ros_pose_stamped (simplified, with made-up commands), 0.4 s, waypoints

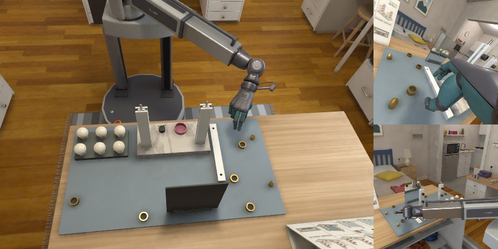R 633 491 107, 39 -5 -92, 76 -54 36, 58, tips 15 11 122, 23 84 123, 6 84 123, -8 31 78, -18 32 70. Base. Camera 1221 204 973, -56 6 -83, 4 100 5
pose: {position: {x: 0.6333, y: 0.4905, z: 0.1070}, orientation: {x: 0.863, y: 0.462, z: 0.164, w: 0.119}}
gripper: {position: 0.0578}
thumb: {thumb_x: 0.0150, thumb_y: 0.0110, thumb_z: 0.1220}
index: {index_x: 0.0234, index_y: 0.0840, index_z: 0.1229}
middle: {middle_x: 0.0059, middle_y: 0.0837, middle_z: 0.1233}
ring: {ring_x: -0.0084, ring_y: 0.0312, ring_z: 0.0782}
little: {little_x: -0.0183, little_y: 0.0320, little_z: 0.0703}
base: {forward: 0.0000, left: 0.0000, turn_left: 0.000}

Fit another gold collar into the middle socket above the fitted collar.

pose: {position: {x: 0.6334, y: 0.4906, z: 0.1068}, orientation: {x: 0.863, y: 0.463, z: 0.164, w: 0.119}}
gripper: {position: 0.0581}
thumb: {thumb_x: 0.0151, thumb_y: 0.0106, thumb_z: 0.1220}
index: {index_x: 0.0234, index_y: 0.0842, index_z: 0.1228}
middle: {middle_x: 0.0059, middle_y: 0.0834, middle_z: 0.1233}
ring: {ring_x: -0.0083, ring_y: 0.0313, ring_z: 0.0773}
little: {little_x: -0.0182, little_y: 0.0321, little_z: 0.0708}
base: {forward: 0.0770, left: -0.0400, turn_left: 0.002}
